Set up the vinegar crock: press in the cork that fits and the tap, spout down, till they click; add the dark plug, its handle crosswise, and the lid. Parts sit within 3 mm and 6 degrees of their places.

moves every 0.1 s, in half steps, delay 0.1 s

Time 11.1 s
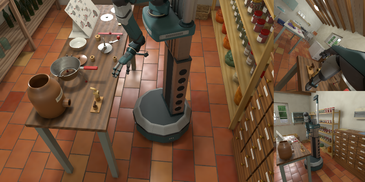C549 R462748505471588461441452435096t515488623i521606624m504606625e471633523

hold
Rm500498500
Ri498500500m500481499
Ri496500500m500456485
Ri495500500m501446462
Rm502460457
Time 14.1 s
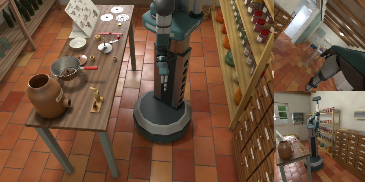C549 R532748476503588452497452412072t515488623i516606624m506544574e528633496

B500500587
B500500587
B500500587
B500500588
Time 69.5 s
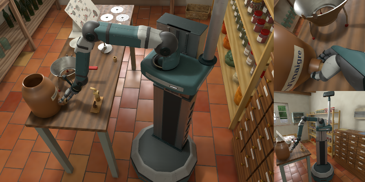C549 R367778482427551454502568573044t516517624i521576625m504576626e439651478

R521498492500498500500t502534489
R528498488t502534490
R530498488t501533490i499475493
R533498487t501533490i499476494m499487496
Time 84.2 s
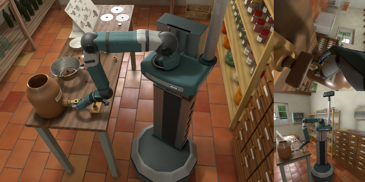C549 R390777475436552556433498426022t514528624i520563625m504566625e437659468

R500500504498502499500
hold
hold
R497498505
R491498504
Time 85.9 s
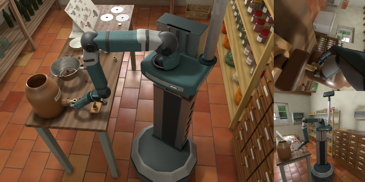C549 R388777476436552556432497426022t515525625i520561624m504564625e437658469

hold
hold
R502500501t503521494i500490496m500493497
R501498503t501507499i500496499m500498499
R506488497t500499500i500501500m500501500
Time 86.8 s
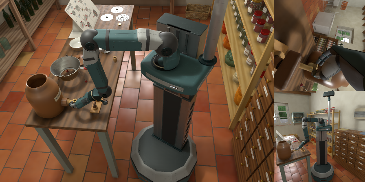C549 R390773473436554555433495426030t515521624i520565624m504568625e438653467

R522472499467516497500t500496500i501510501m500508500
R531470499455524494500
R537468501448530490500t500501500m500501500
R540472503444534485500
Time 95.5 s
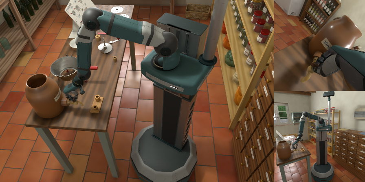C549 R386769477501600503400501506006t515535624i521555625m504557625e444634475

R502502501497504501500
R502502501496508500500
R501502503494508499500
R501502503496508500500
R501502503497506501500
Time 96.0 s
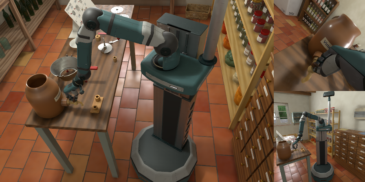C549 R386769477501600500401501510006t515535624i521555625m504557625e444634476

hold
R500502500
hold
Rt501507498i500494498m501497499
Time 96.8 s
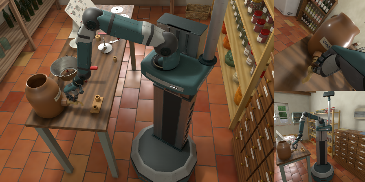C549 R386770477501600499401501512008t515533624i521556625m504557625e444634476

Rt500490500i500512500m500510500
Rt500494500i500510500
Ri500506500
hold
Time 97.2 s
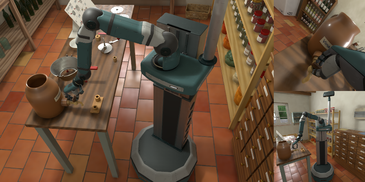C549 R386770477501600499401501512027t515526624i521567625m504567625e444634476

hold
R500496500
R500484500
R500472500
R502464501499502502500
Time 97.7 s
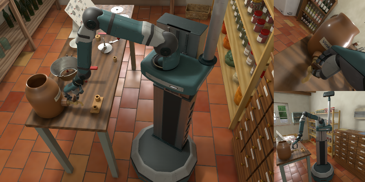C549 R386767478501600499401501512027t515526624i521568625m504568625e445631476

R503464506498506503500t501499500i500501500m501501500
R506462522496512511500
R510458543493520519500t500496500i500504500m500504500
R513454568491530527500
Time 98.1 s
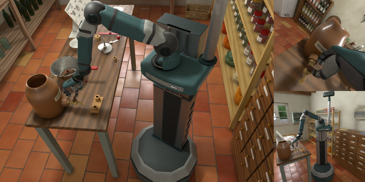C549 R387759481495600496402496518029t515525624i521569625m504569625e449625478

R516452591490538533500t500495500i500506500m500505500
R515454604489540535500t500496500i500504500
R514458615489542535500t500495500i500505500m500505500
R511466620489540531500
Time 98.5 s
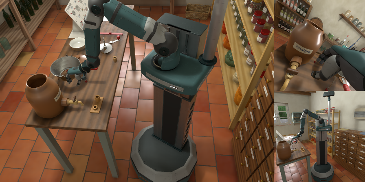C549 R389749500470595493414476545040t515520624i521575625m504574625e453622489

R510472624488540528500t500495500i500504500m500504500
R508478625488538525500m500503500
R505484626487536522500t500495500i500504500m500504500
R500492626487534518500
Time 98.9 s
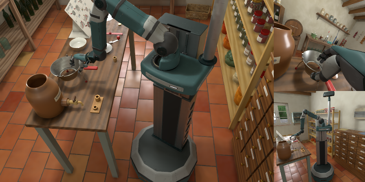C549 R389743522452587495434467567049t515515624i521579625m504579625e456623499

R498498626486532515500i500503500m500503500
R497506628483532513500
R493514626482530510500m500501500
R490524624482528508500
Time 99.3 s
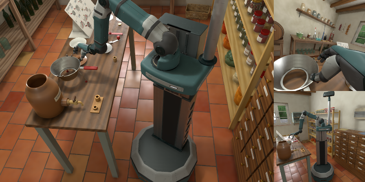C549 R387743551440580498458470586056t515512624i521582625m504582625e460630513

R486532622479526504500
R482546617478524501500
R477556610477522500500
R474570596478520498500
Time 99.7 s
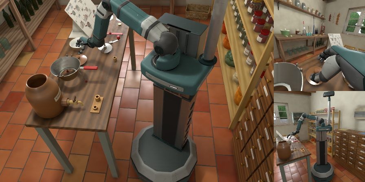C549 R383751576437578497476484596056t515512624i521582625m504583625e460644522

R469582579480516498500
R472582555485510498500
R475574531488506500500
R482558515495504501500
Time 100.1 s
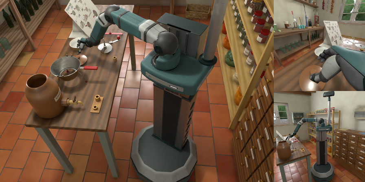C549 R376767591438578493486498599056t515512624i521582625m504583625e460667526

R488542505497502501500
R493522500
R498508499
hold
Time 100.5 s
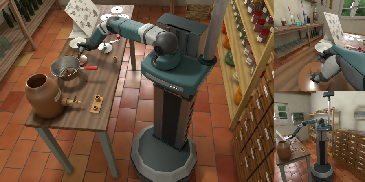C549 R374774592437577492487500599056t515512624i521582625m504583625e460675525

hold
R496512500
R491522499t500501500i500499500
R490528497500498500500t501506500i500497500m500498500
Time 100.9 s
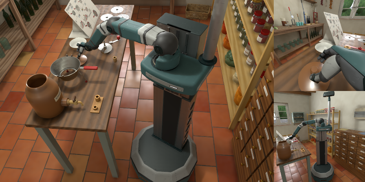C549 R373776592437577492487500599056t515512624i521582625m504583625e460678525

R490528497t500505500i500495500m500495500
R492526498t500503500i500498500m500499500
R494518499t500509499i500494499m500496499
R497510501t500503500i500497500m500498500
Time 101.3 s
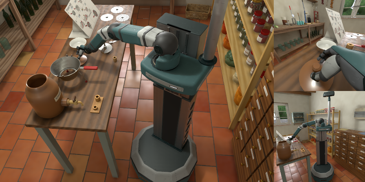C549 R371782591437577491486500599048t515516624i521579625m504580625e461686523

Rt501509499i500493500m500495500
Rt500496501i500502501m500499501
R499502497500500500500t500502500i500496500m500495500
Rt500498500i500495500
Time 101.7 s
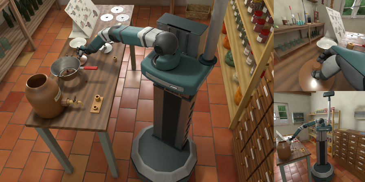C549 R371782592437577491486500599040t515520624i521575626m504577625e461687523

Rt500499500m500495500
Ri500495500m500495500
Ri500495500m500495500
Ri500495500m499494500
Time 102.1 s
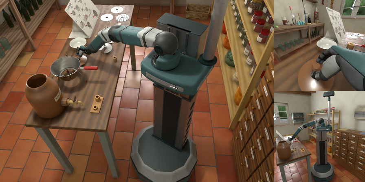C549 R371782591437577491486500599037t515518624i521568625m505574626e461687523

Ri500495500m499494500
Ri500495500m500494500
Ri500494500m500493499
Ri500494500m500493499
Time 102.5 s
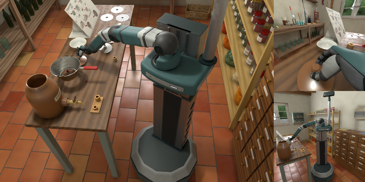C549 R371782591437577491486499599035t515516625i521562626m504571626e461687523

Rt500503500i500499500m500493499
Rm500494499
R500504500m500495500
Rm500495500
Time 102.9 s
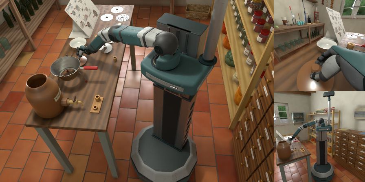C549 R371782591437577491486500599031t515515625i521560626m505563625e461687523

Rm499495500
Rm499495500
Rt500508499i500496499m499500500
Rt500515498i499492498m500499499
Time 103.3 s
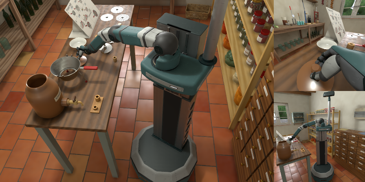C549 R371782591437577491486500599030t515515625i521560626m504558625e461687523

Rt501522496i499488496m501497498
Rt501524495i499487495m501495498
hold
hold
R500488500t501522496
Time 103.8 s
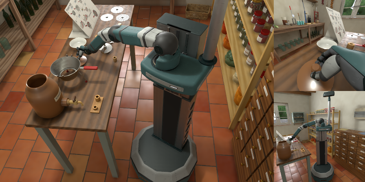C549 R371782591437577491486500599027t515517624i521559626m505559625e461687523

R500468500
R499438502
R502416501
R502392501
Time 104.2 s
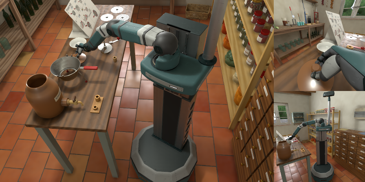C549 R371774592437577491486500599027t514518625i521559626m505559625e460679524

R501380498497500498500
R499372490496498495500
R497374477
R491382455498494496500
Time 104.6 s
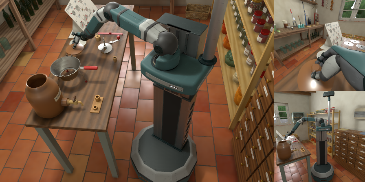C549 R371749591438578490486501599027t514518625i521559626m505559625e460654524

R483394434496490495500t504521496m500493497
R477410412496488495500
R472426398497486498500
R468442388498484499500
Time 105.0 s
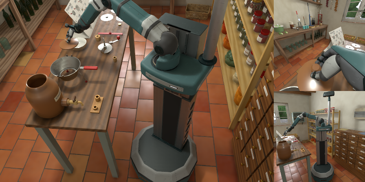C549 R368727573441579483478504597027t515517625i521559626m504559625e461629514

R464452384500482500500
R464458379500480500500
R464462379500480500500
R464468379500480500500
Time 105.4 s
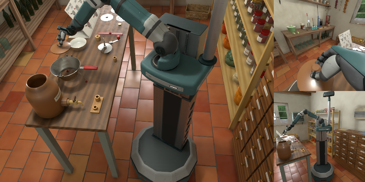C549 R361718549444579476465503594027t515517625i521559626m504559625e461619503

R464472376499480502500
R464476376499480502500
R463478378499480502500
R461480377501480503500
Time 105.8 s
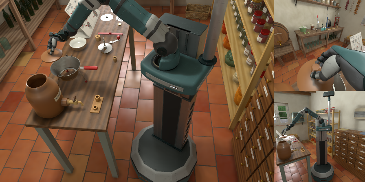C549 R354713523447579468452503587027t515517625i521559626m504559625e459614492

R464484376501480503500
R464488376501480503500
R464492379500480504500
R470498394500482504500
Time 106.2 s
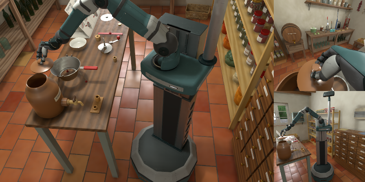C549 R347711501450578462440501580027t515517625i521559626m504559625e457613485

R476504411501486503500
R481510438499490502500
R488514461499494502500
R495510481
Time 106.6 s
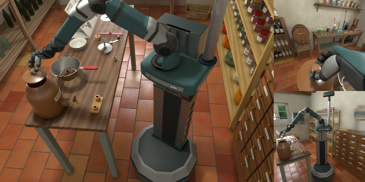C549 R342713484453577458433500575027t515517625i521559626m504559625e454616478

hold
hold
hold
hold
R502502501501500498500
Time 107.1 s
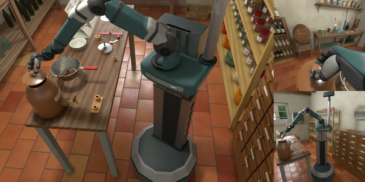C549 R342714483453577457433500574027t515517625i521559626m504559625e453617477

R503508499
R503510499499500497500
R501512498
R500512500501500498500
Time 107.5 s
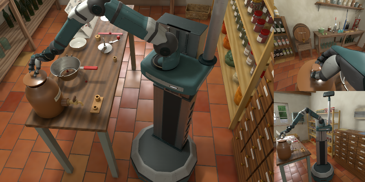C549 R342716483454578457433501574027t515517625i521559626m504559625e453618477

R502512501
R502512501500500500500
R503512499
R501510498
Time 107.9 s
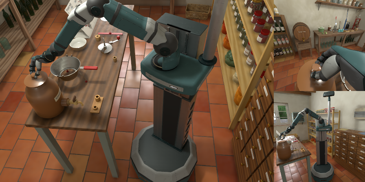C549 R342719483454578457432501574027t515517625i521559626m504559625e451620477

R501508498
R500504500
hold
hold
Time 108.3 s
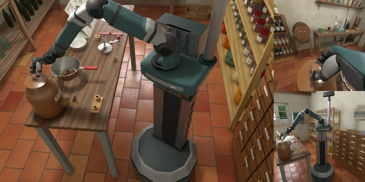C549 R342721483454578457432501574027t515517625i521559626m504559625e451621477

R503498499
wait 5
R501498498
hold
hold
R501500498t501511499i499493498m500497499
Rt500501500i500499500m500499500
Rt500498500i500502500m500502500
Rt500496500i500504500m500504500
Rt500492499i500516499m500512499
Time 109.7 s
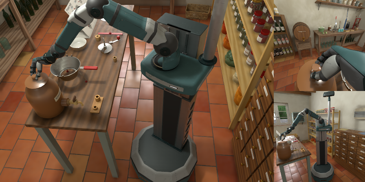C549 R342721482454578457432501574031t515515625i521561626m504560625e451621477

Rt500491499i500519499m500519500
Rt500499499i500513499m500515500
Rt500506500i500504500m500507500
R502492501t500505500i500501500m500503500
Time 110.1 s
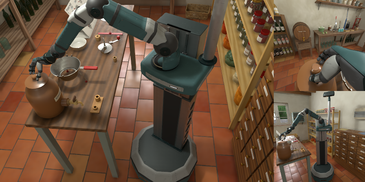C549 R342721482454578457432501574055t515508624i521578625m504577625e451621477

R506480506t500503500
R511464509t500498500i500504500m500504500
R512450512500502500500i500503500
R515438514500502500500t500495500i500506500m500505500
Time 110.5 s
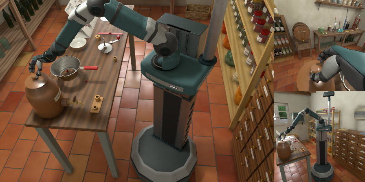C549 R344715484454578458433501574054t515512624i521581625m504581625e454616478

R519428516500504500500i500504500
R520422517t500494500i500506500m500506500
R521420519500504500500
R518430517t500495500i500505500m500505500
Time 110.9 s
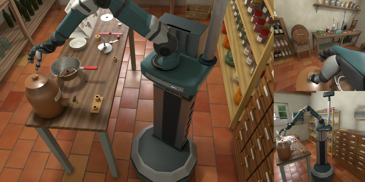C549 R348700487453578459435500576065t515507624i521587625m504587625e463606478

R512448512500502500500
R508468507
hold
hold
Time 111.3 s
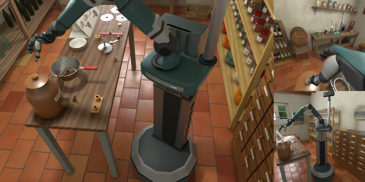C549 R350690490452578460436500577072t515503624i521591625m504591625e468602478

hold
hold
hold
hold
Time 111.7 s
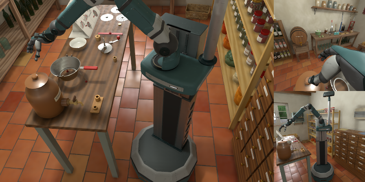C549 R350690490452578460436500577073t515503624i521591625m504591625e467602478

hold
hold
hold
hold
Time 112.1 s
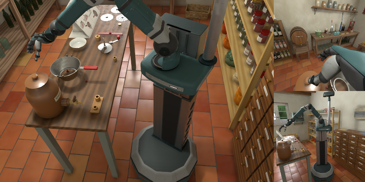C549 R350690490452578460436500577073t515503624i521591625m504591625e467602478

done
